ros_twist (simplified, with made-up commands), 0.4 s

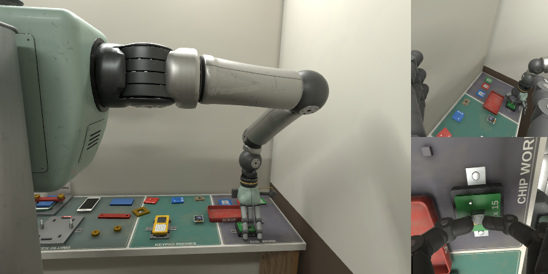R 363 -529 31, -1 1 -100, -100 1 1, 9, tips 0 -16 129, 23 88 140, 0 11 131, -23 82 143. L 502 -119 517, 41 -89 -21, -89 -44 11, 126, tips 0 76 145, 23 -74 147, 0 -74 147, -23 -74 147. Base. Camera -417 -300 500, 98 -10 -20, -10 -100 2

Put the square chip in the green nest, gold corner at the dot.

right_twist: {linear: {x: 0.001, y: -0.001, z: -0.014}, angular: {x: 0.00, y: 0.00, z: 0.00}}
right_gripper: {position: 0.000}
right_thumb: {thumb_x: 0.000, thumb_y: 0.000, thumb_z: 0.000}
right_index: {index_x: 0.000, index_y: 0.000, index_z: 0.000}
right_middle: {middle_x: 0.000, middle_y: 0.000, middle_z: 0.000}
right_ring: {ring_x: 0.000, ring_y: 0.000, ring_z: 0.000}
left_twist: {linear: {x: 0.000, y: 0.000, z: 0.000}, angular: {x: 0.00, y: 0.00, z: 0.00}}
left_gripper: {position: 0.126}
left_thumb: {thumb_x: 0.000, thumb_y: 0.000, thumb_z: 0.000}
left_index: {index_x: 0.000, index_y: 0.000, index_z: 0.000}
left_middle: {middle_x: 0.000, middle_y: 0.000, middle_z: 0.000}
left_ring: {ring_x: 0.000, ring_y: 0.000, ring_z: 0.000}
cmd_vel: {linear: {x: 0.000, y: 0.000}, angular: {z: 0.000}}
